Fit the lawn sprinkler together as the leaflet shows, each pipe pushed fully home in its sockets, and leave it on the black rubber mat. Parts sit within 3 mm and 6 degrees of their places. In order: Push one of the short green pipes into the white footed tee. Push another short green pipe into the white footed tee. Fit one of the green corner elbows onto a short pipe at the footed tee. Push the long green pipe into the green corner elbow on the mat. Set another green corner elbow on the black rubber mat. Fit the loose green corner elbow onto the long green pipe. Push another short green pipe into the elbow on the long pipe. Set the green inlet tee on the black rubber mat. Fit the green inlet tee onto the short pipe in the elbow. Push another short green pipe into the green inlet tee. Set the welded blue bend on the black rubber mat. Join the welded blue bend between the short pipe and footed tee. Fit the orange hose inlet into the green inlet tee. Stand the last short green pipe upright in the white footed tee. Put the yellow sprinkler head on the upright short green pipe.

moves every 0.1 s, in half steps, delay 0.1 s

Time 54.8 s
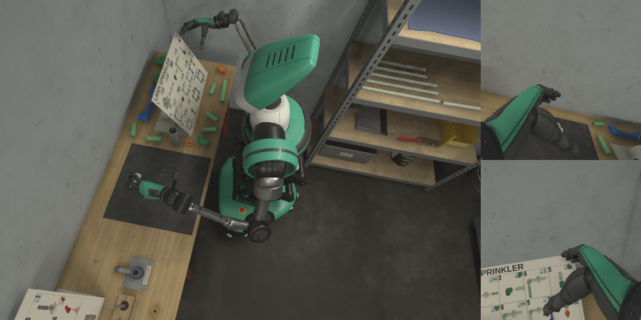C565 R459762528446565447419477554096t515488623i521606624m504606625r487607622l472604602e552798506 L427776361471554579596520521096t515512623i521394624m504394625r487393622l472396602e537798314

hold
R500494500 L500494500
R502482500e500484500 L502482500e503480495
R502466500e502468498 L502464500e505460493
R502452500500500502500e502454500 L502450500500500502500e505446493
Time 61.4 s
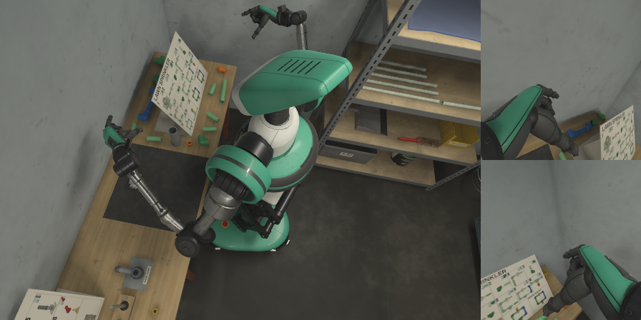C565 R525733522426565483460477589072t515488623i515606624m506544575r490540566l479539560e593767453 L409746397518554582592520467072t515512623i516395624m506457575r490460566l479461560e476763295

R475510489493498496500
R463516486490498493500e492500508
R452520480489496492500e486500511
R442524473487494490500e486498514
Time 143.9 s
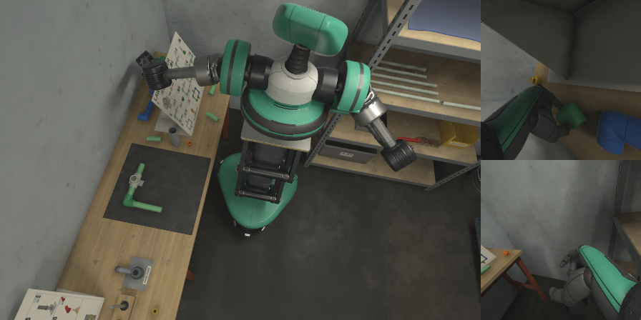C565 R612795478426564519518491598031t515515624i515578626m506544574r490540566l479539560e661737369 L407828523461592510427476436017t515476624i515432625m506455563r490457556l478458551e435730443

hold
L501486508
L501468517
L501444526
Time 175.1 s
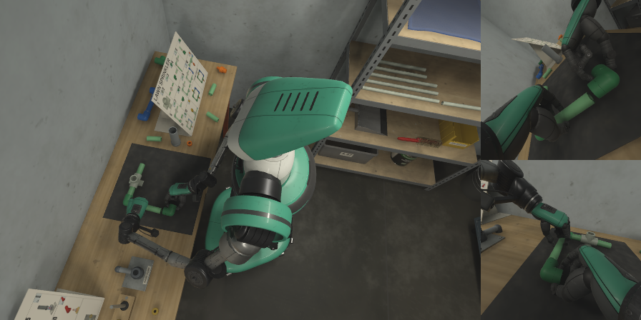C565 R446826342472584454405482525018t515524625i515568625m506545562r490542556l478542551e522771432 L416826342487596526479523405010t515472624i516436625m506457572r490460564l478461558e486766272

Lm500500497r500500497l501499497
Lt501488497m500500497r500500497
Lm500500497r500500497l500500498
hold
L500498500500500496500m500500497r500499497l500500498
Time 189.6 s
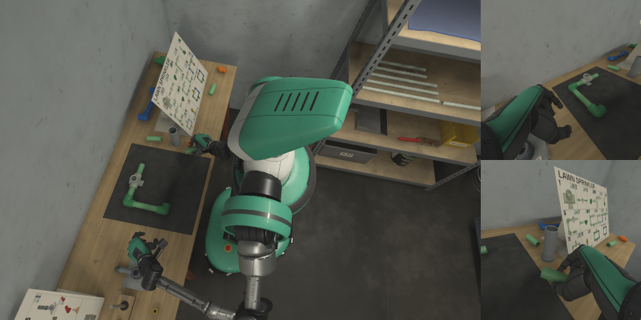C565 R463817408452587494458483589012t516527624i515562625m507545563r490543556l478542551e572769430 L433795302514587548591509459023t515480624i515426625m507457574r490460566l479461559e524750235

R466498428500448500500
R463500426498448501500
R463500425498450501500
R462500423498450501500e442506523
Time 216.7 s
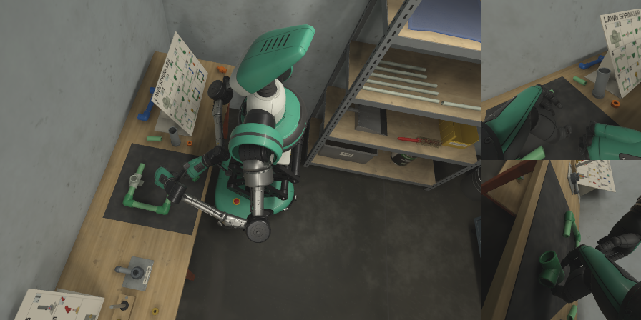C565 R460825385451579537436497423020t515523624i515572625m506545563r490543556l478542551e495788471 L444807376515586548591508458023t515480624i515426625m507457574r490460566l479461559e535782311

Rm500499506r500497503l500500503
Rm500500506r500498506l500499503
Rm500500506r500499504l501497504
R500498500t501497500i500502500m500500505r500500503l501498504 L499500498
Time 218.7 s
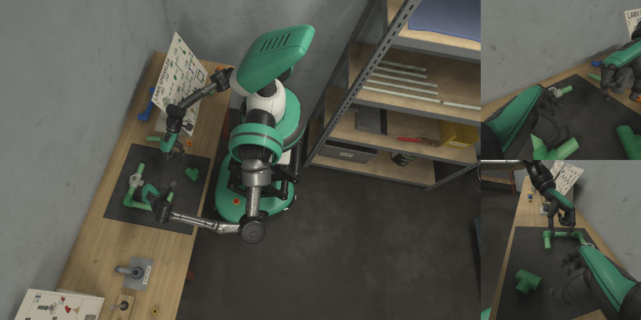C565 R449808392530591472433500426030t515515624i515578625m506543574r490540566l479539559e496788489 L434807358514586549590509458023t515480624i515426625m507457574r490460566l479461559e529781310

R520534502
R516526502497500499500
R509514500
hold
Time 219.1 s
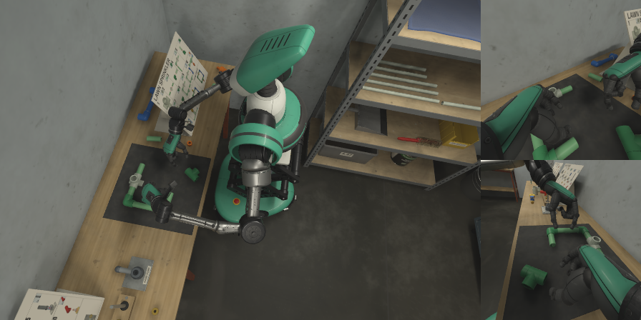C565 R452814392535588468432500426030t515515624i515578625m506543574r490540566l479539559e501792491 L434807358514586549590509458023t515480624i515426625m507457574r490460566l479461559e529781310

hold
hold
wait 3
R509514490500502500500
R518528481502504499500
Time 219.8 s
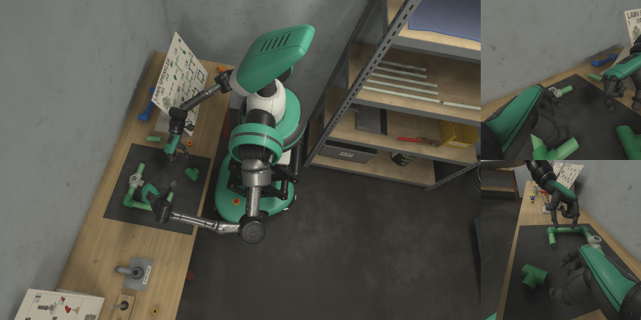C565 R452814392534588468432499426030t515515624i515578625m506543574r490540566l479539559e501792492 L434807358514586549590509458023t515480624i515426625m507457574r490460566l479461559e529781310

R525538476
R525538476500502500500
R520534480
R515524485t500503500i500497500
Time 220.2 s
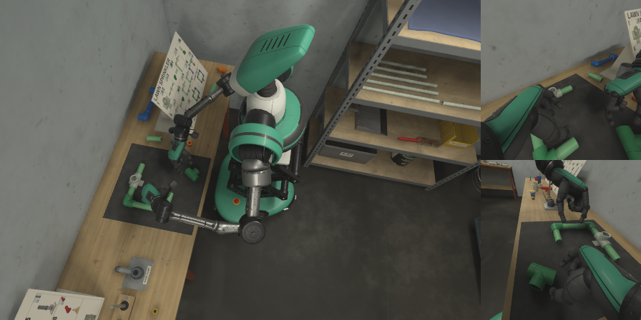C565 R457822387534588468431500428030t515515624i515578625m506543574r490540566l479539559e504795489 L434807358514586549590509458023t515480624i515426625m507457574r490460566l479461559e529781310

R510514489
R508510494t500508499i500493499m500500498r500500498l500500499
Rt500504500i500496500m500501500r500500501l500500501
Rt500504500i500496500m500500501r500500501l500500501
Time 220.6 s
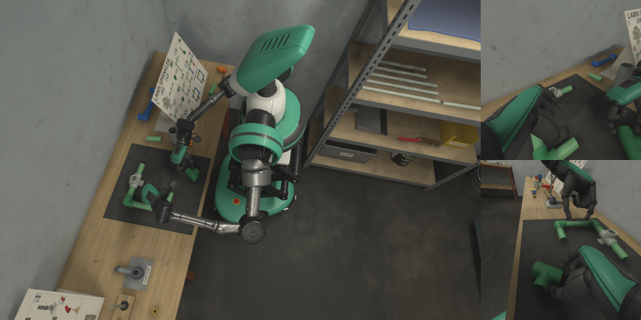C565 R459826385534588468431500428022t515521624i515572625m506543573r490540565l479539559e506797488 L434807358514586549590509458023t515480624i515426625m507457574r490460566l479461559e529781310

Rt500503500i500497500m500500501
Rt500503500i500496500
Rt500503500i500496500
Rt500501500i500498500
Rt500506499i500494499m500500498r500500498l500500498
Rt500511497i501489497m500500497r500500497
Rt501512497m500500497r500500497l501500497
Rt501513497i502487497m500500497r500500497
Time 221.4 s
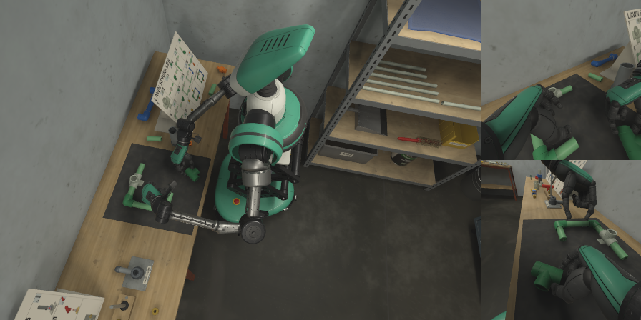C565 R459825385534588468431500428017t515524624i515568625m506544572r490540565l479539558e506797488 L434807358514586549590509458023t515480624i515426625m507457574r490460566l479461559e529781310

Rm500500497r500500497l501501497
Rm500500497r500500497
Rm500500497r500500497l500500498
Rm500500497r500500497l500500498
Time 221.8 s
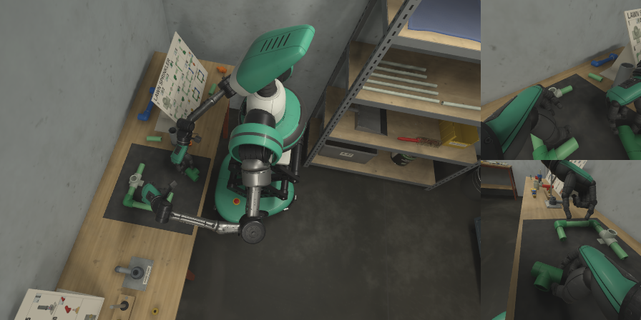C565 R459825385534588468431500428016t515525624i516568625m506544568r490540561l479540555e506797488 L434807358514586549590509458023t515480624i515426625m507457574r490460566l479461559e529781310

R499498498 L501500497
R493486499m500500497r500501498l500501498 L507500486
R485474500500502500500 L514500472499500503500
R480466500500512500500 L521502463495492509500
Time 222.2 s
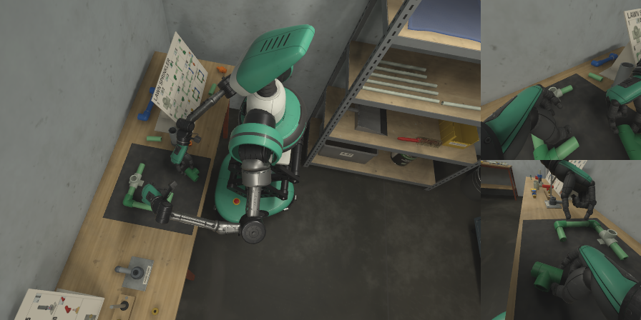C565 R459825385534588468431500428016t515525624i516568625m506544565r491540558l479540553e505796488 L434807357514586549590509458023t515480624i515426625m507457574r490460566l479461559e530781310

R480464500500526500500i501488497m500501499r499501499l500501499 L525502458488482516500
R480466500500542500500 L529504457481474521500
R481472497500554500500 L530508459478472525500
R482478495501560502500r500502499 L526516460480476520500
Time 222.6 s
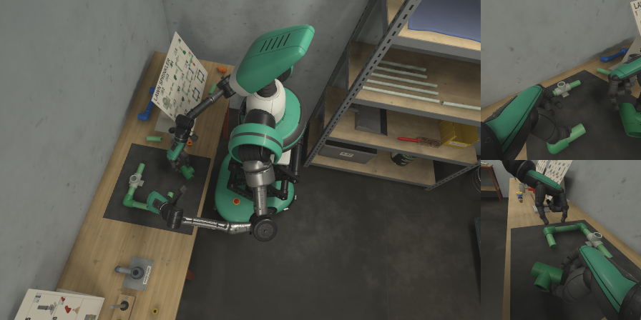C565 R454817385528588462419500441017t515525624i515568625m506544563r490541557l478542551e505796487 L438808348500591542593515468023t515480624i515426625m507457574r490460566l479461559e543783313

R480484489501562502500 L522522464486484513500
R482498484501562502500 L513526479493492505500
R487510480500562500500e524516446 L503526492
R490518478500558500500e507504456 L500518500500500500500
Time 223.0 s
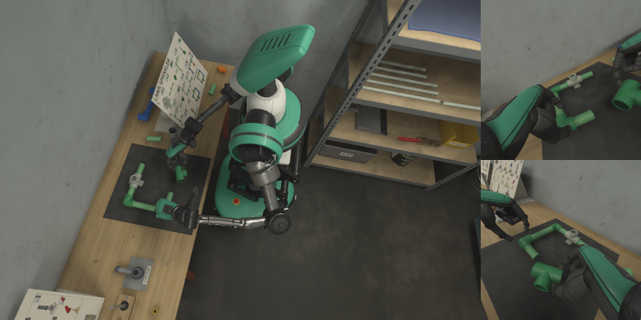C565 R449814383509588454402500481017t515525624i515568625m506545563r490543556l478542551e510800480 L442812341485594532595523478023t515480624i515426625m507457574r490460566l479461559e555786320

R493524479501550502500e490492467
R494530481501536502500e481488478
R495534483500524500500e482488484
R496532486e483490492
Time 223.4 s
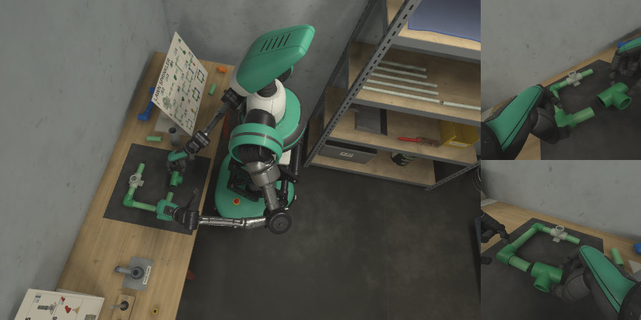C565 R447819378492588453401500517017t515525624i515568625m506545563r490543556l478542551e510800472 L442815340485594532595523478023t515480624i515426625m507457574r490460566l479461559e555786320

R498526490e488490499
R498516496e494494501
R501504497500500500500e497498499
R500500500
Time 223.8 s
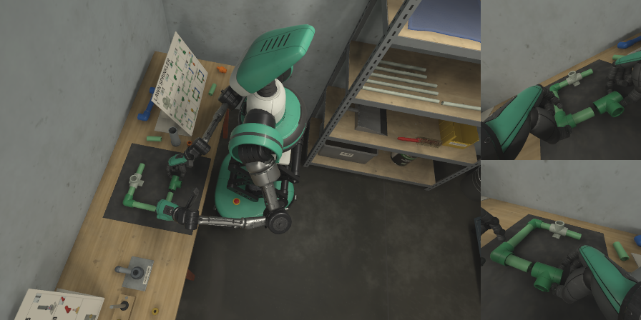C565 R446825376490588454402500521017t515525624i515568625m506545563r490543556l478542551e507798471 L442815341485594532595523478023t515480624i515426625m507457574r490460566l479461559e555786320

hold
hold
hold
hold
R500502500496500502500e498500505 L499514512496498502500
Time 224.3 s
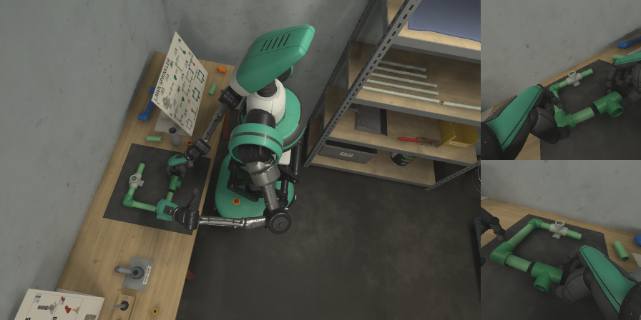C565 R446825376490588454402500522017t515525624i515568625m506545563r490543556l478542551e507798471 L442815341485594532595523478023t515480624i515426625m507457574r490460566l479461559e555786320

R500504500492502501500e496498511 L496530521492498501500
R500504500 L495540528492498501500
L497540528494498501500
L497534523
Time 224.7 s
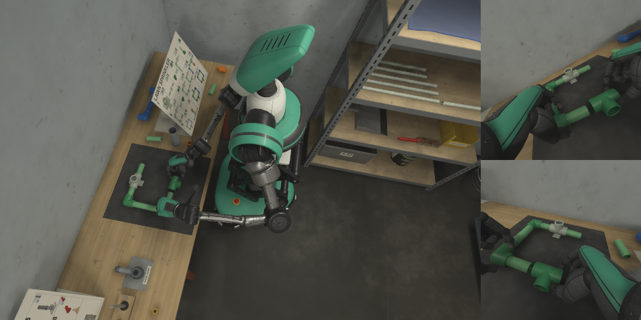C565 R446826376489586451403500523017t515525624i515568625m506545563r490543556l478542551e507798473 L441821345484595528595522478023t515480624i515426625m507457574r490460566l479461559e555787322

L498524516t500497500i500503500
L500516511
L501510506t500492499i500507499m500500498r500500498l500499498
L499504503t500496500i500504500m499500501r500500501l500499500
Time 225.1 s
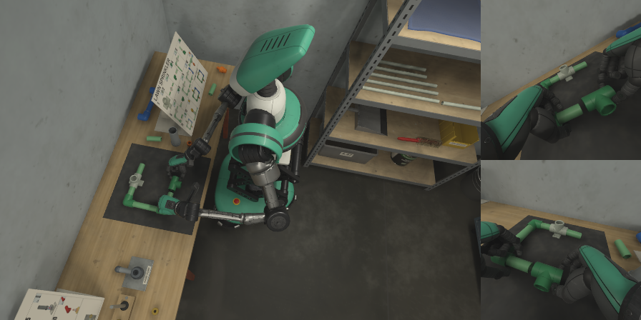C565 R446826376489586451403500522017t515525624i515568625m506545563r490543556l478542551e507798473 L441826348484595527595522479019t515477624i515429625m507457574r490460566l479461559e555789323

Lt500496500i500504500r500500501l500500501
Lt500497500i500503500
Lt500497500i500504500
Lt500496500i500504500
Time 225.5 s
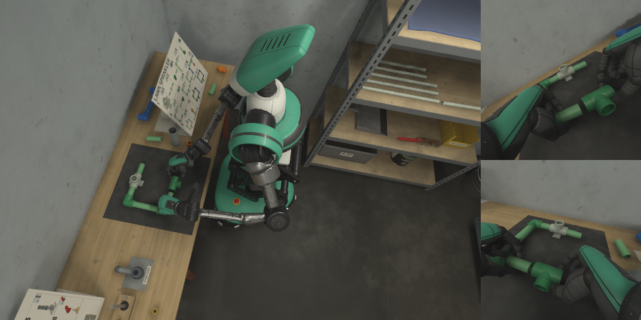C565 R446826376489586451403500522017t515525624i515568625m506545563r490543556l478542551e507798473 L441826348484595527595522479011t515472624i516434625m506457574r490460566l478461560e555789324

Lt500501500i499500500
Lt500496499i500505499m500499499r500500499l501500499
Lt500491497i501510497m500500497r500500497l501500497
Lt501488496i502512496
Lm500500497r500500497l501500497
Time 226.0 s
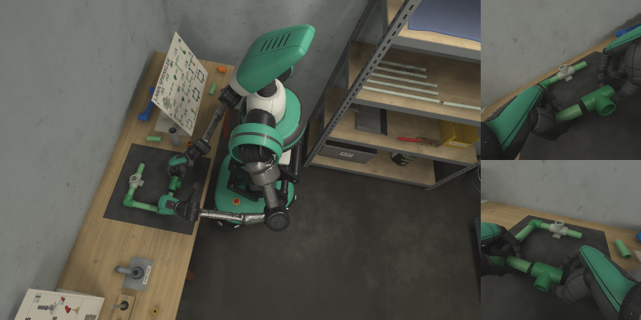C565 R446826376489586451403500522017t515525624i515568625m506545563r490543556l478542551e507798473 L441826348484595527595522479010t515471624i515436625m506457572r490460564l479461558e555789324

Lt501487497i501511497m500500497r500500497
Li501511497m500500497r500500497l501499498
Lm500500497r500500497l500500498
Lt501488497i502512497m500500497r500500497l500500498
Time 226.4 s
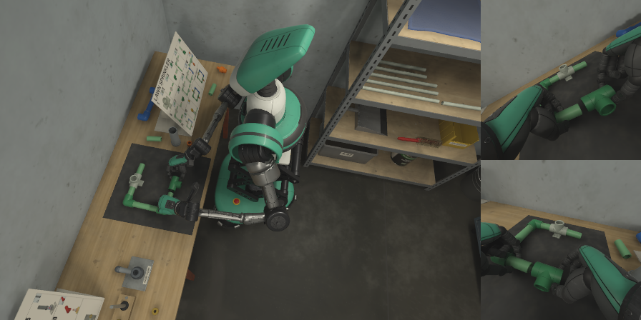C565 R446826376489586451403500522017t515525624i515568625m506545563r490543556l478542551e507798473 L441826348484595527595522479009t515470624i515435625m506457569r490460561l479460555e555789324

hold
L499500498504500500500m500500497r500499497l500499498
L499498498508502499500
L501498497510502498500
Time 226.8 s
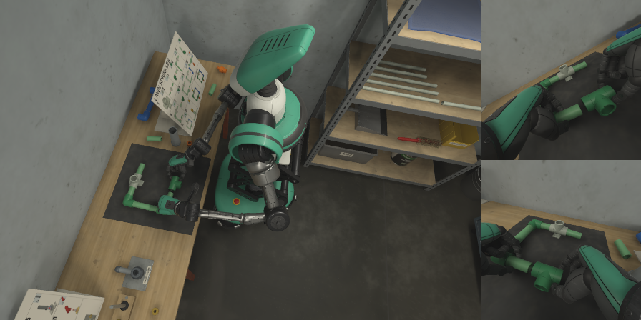C565 R446826376489586451403500522017t515525624i515568625m506545563r490543556l478542551e507798473 L441826348484594529595522479009t515470624i515436625m506457565r490459558l479460552e555789324

L499498498m500499498r500499499l500499499
hold
L500498500502500499500
Lr499498499l500499500
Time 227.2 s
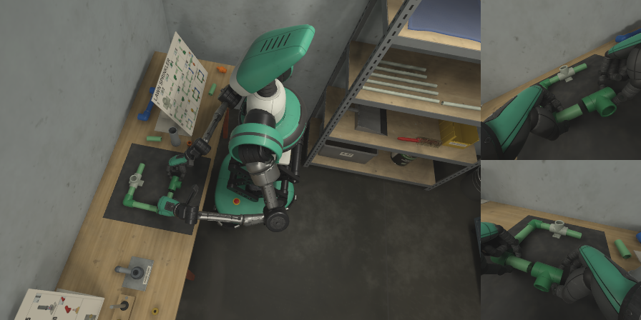C565 R446826376489586451403500522017t515525624i515568625m506545563r490543556l478542551e507798473 L441826348485594532595522479009t515470624i515436625m506456563r490458556l478459551e554789323

hold
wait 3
R501498493e492494497
R501496488e484488494
R499496487502500499500e482488495
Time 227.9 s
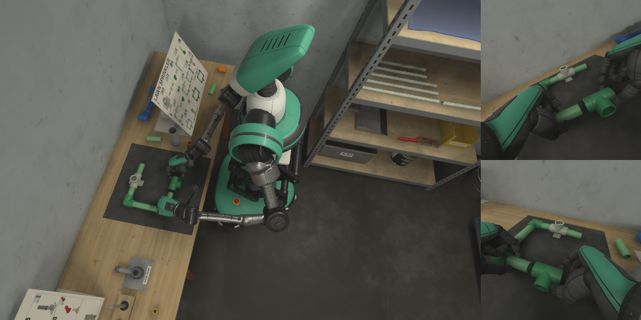C565 R446826375489586451403500522017t515525624i515568625m506545563r490543556l478542551e506798473 L441826348485593533595522479010t515470624i515436625m506456563r490457556l478458551e554789323

R498500490e483488496
R499500492e484488498
R497498493e485488500
R499498492e486488497
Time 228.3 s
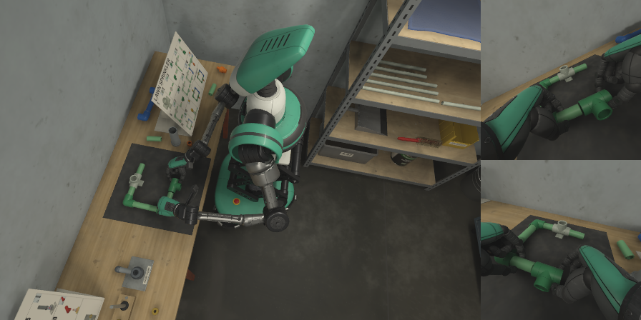C565 R446825373489587452403501522017t515525624i515568625m506545563r490543556l478542551e502795471 L441826348485593533595522479010t515470624i515436625m506456563r490457556l478458551e554789323

R499498492e487488499
hold
hold
R500500500
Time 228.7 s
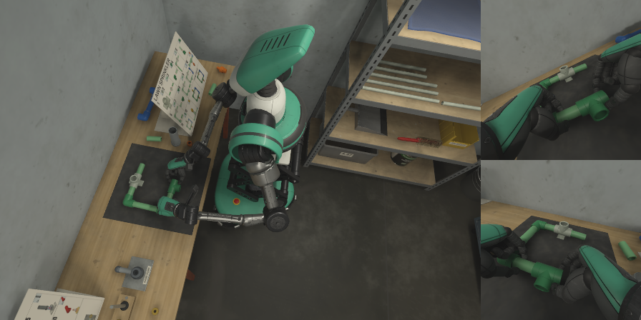C565 R445825372489587452403501522017t515525624i515568625m506545563r490543556l478542551e500793471 L441826348485593533595522479010t515470624i515435625m506456563r490457556l478458551e554789323

hold
hold
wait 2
R499500494497500499500e495494498 L500500500498498501500
R497500488e489490496 L500500500498496501500
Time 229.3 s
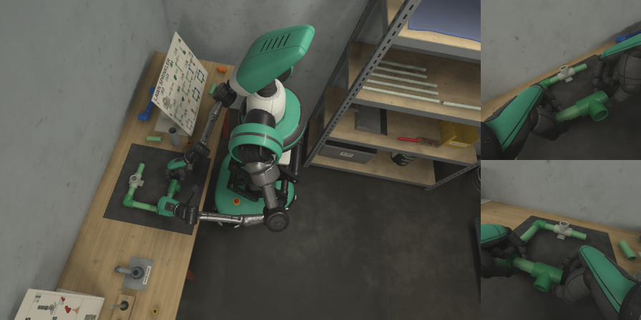C565 R445825371490587452403501522017t515525624i515568625m506545563r490543556l478542551e500793471 L441826348485593533595522479010t515470624i515435625m506456563r490457556l478458551e554789323

R496500486498500501500e486486493
R497500488e487488495
Re488486497
hold
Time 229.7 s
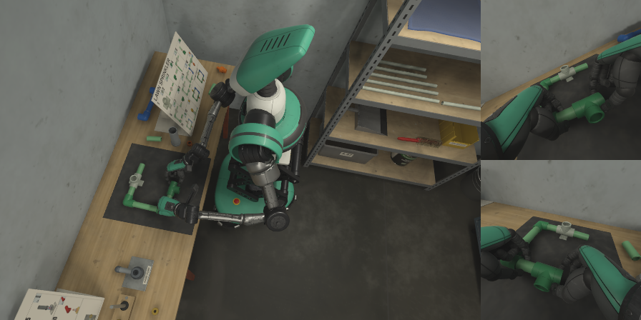C565 R445825369489586450403501522017t515525624i515568625m506545563r490543556l478542551e497790470 L441826348485594532596522481010t515470624i515435625m506456563r490457556l478458551e555789324

Re492492501
hold
hold
hold
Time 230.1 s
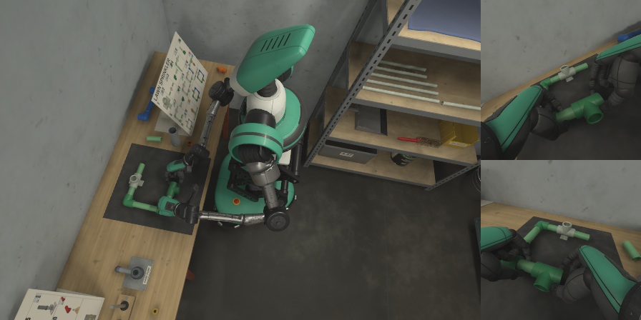C565 R445826369489586450403501522017t515525624i515568625m506545563r490543556l478542551e496789470 L441826348485594532596522481010t515470624i515435625m506456563r490457556l478458551e555789324

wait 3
Rt501506499i501494499 Lt500494499i501506499
Rt501500500i500499500 Lt499500500i500501500
Rt500499500i500501500 Lt500501500i500499500
Rt500499500i500502500 Lt500501500i500498500
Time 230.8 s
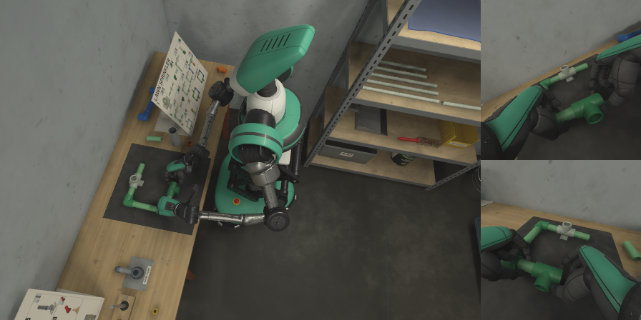C565 R445825369490586450403501522018t515524624i515569626m506545563r490543556l478542551e496789470 L441826348485594532596522481011t515471624i515435626m506456563r490457556l478458551e555789324

Rt500498500i500502500 Lt500502500i500498500
Rt500497500i500502500 Lt500503500i500498500
Ri500503500m500500501 Lt500505500i500496500m500501504r500502504l501502502
Rm500499505r500499502l500500503 Lm500500506r500501503l500501503
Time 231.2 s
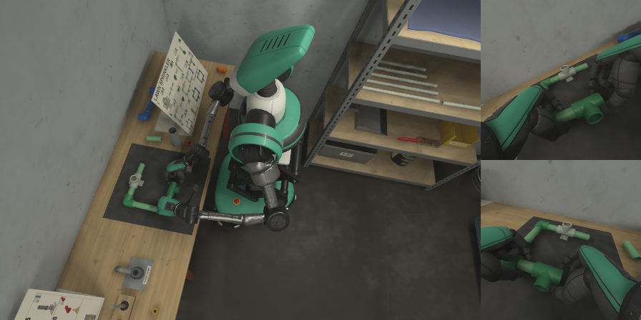C565 R445825369490586450403501522022t515521624i515571626m506545563r490543556l478542551e496789470 L441826348485594532596522481014t515473624i515432626m506456563r490457556l478458551e555789324

Rt500499500i500502500m500500506r500498506l500499504 Lm500500507r500502506l500502505
Rm500500506r500499504l501497504 Lm500500506r500501505l500501504
R500494504t500497500i500503500m500500506r500497504l501498504e494494507 L500494496t501503500i500497500m500500505r500500504
R504484514r500498504l500500503e482484519 L502484490t500503500m500500503r500500502l501500502
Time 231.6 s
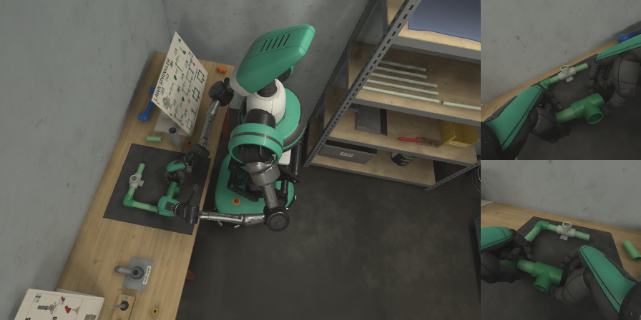C565 R445825369490586450403501522024t515520624i515574626m506544569r490541560l478540555e496789470 L441826348485594532596522481019t515477624i515429626m506456571r490459562l478460556e555789324

R505470526m500500503l500500503e479480531 L501470487502502499500m500500502r500500502
R509458540e484486542 L499458483505506496500l501500502
R510452544r500501502e491490543 L492450492510516489500r500500502
R509454542e493492540 L482450510518524481500
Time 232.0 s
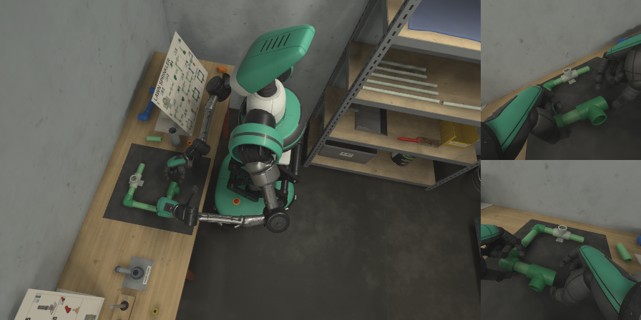C565 R446820374489586450403501522028t515517624i515577626m506544574r490539564l478539559e492786476 L441821345486593533595522479024t515480624i515426626m506456574r490459565l479461558e554787321

R506462534e497492532 L475454524521528478500
R504474524e497494523 L474466535519528479500
R502484514 L476474539514522483500
L478480540509512490500
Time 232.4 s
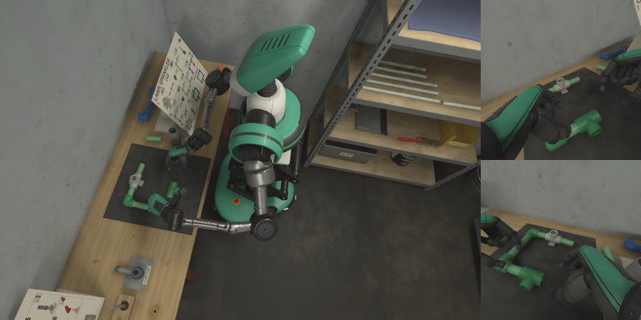C565 R447812381489586450403501522028t515517624i515577626m506544574r490540566l478539559e491784483 L437811350507588546592512464024t515480624i515426626m506456574r490459566l479461559e538783312

R501498502 L483484536502506495500
L489488529502502499500
L493492518
hold
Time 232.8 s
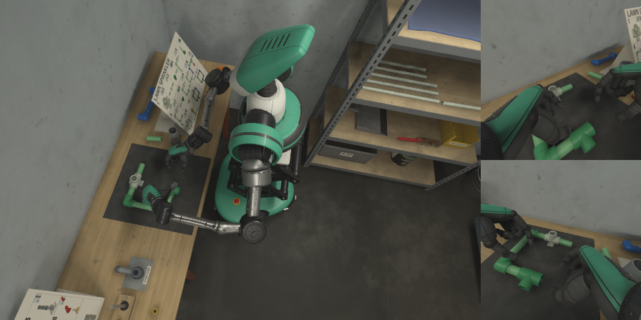C565 R447811382489586450403501522028t515517624i515577626m506544574r490540566l478539559e491784483 L434808357515586549590508458024t515480624i515426626m506456574r490459566l479461559e530781310

hold
hold
B500503500
B500512500
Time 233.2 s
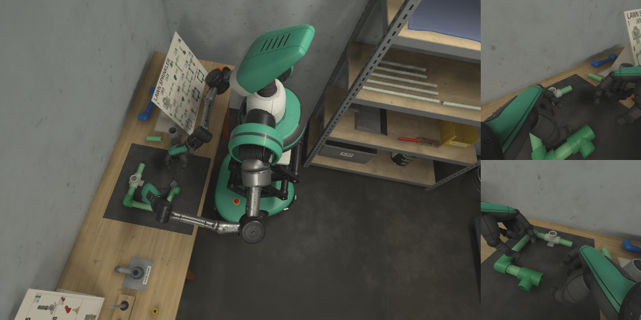C565 R447811382489586450403501522028t515517624i515577626m506544574r490540566l478539559e491784483 L434808358514586549590509458024t515480624i515426626m506456574r490459566l479461559e530781310

L499500498 B499525500
R499500494 B499536500
B498541500
B498541500
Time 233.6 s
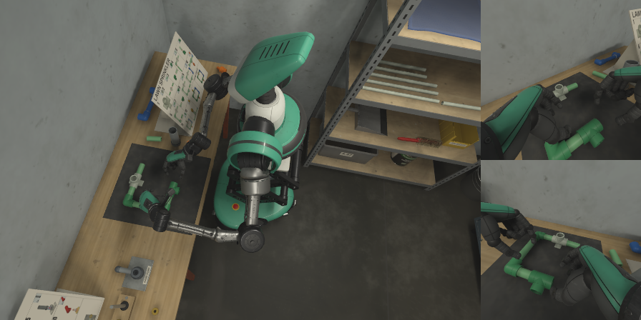C565 R446811371489586450403501522028t515517624i515577626m506544574r490540566l478539559e490784475 L432808347514586549590509458024t515480624i515426626m506456574r490459566l479461559e528781301

B499536500
B500527500
B500513500
hold
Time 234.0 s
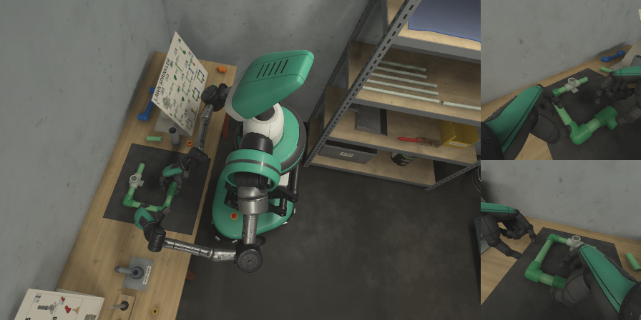C565 R444811356490586451403501522028t515517624i515577626m506544574r490540566l478539559e488784459 L430808333514586549590509458024t515480624i515426626m506456574r490459566l479461559e526781286

hold
hold
hold
hold
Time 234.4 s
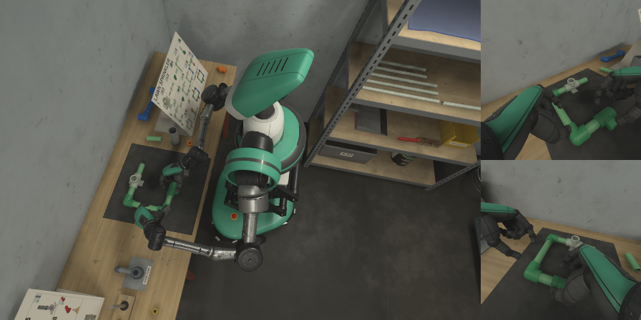C565 R444811358489586450403501522028t515517624i515577626m506544574r490540566l478539559e488784459 L430807334514586549590509458024t515480624i515426626m506456574r490459566l479461559e526781286

hold
hold
hold
R494498516t500501500i500498500
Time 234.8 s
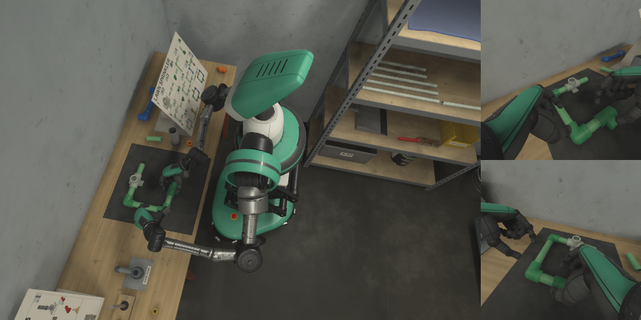C565 R444811357489586450403501522028t515517624i515577626m506544574r490540566l478539559e488784459 L430808334514586549590509458024t515480624i515426626m506456574r490459566l479461559e526781285

R486496532t501506500i501494499m500500499r500500499
R478494549505508498500t500501500i500498500m500500501r500500501
R474492561510518493500m500500501
R470488570515530489500r500500501e491486510
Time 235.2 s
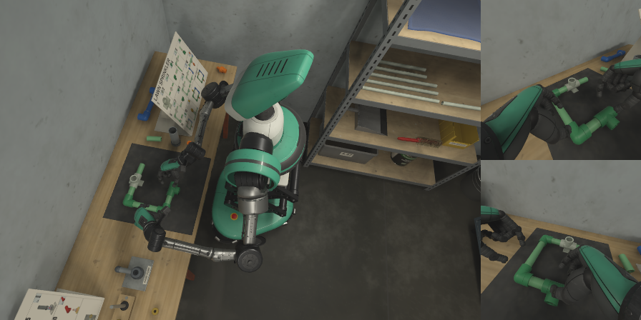C565 R441810365489587453403502526024t515520624i515573625m506544574r490540566l478539559e488783463 L430808334514586549590509458024t515480624i515426626m506456574r490459566l479461559e526781285

R466488576520538485500i500501500e485482500
R465488574521544484500e483480486
R466488572522548480500
R467488569520548476500
